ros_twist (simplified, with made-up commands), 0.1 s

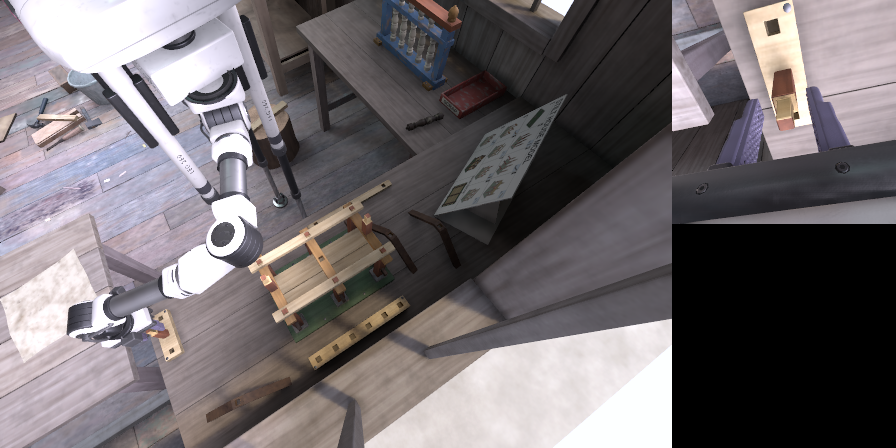R 446 -512 90, 1 0 -100, 17 99 0, 40. Base. Camera 895 -154 956, -36 25 -90, 66 75 -6

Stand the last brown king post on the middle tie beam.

twist: {linear: {x: 0.002, y: 0.003, z: -0.059}, angular: {x: 0.00, y: 0.00, z: 0.00}}
gripper: {position: 0.040}
cmd_vel: {linear: {x: 0.000, y: 0.000}, angular: {z: 0.00}}
